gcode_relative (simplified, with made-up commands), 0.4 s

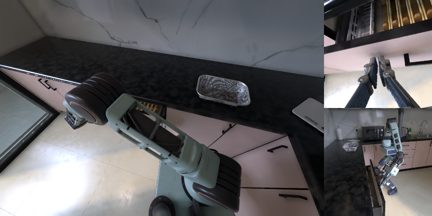R 364 613 722, 67 20 -72, 5 -97 -22, 6. Base. Camera -8 145 1349, 58 8 -81, 14 -99 0

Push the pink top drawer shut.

G91 G1 X48.8 Y-7.7 Z-0.7 A0.0 B-0.2 C0.0 S8.0
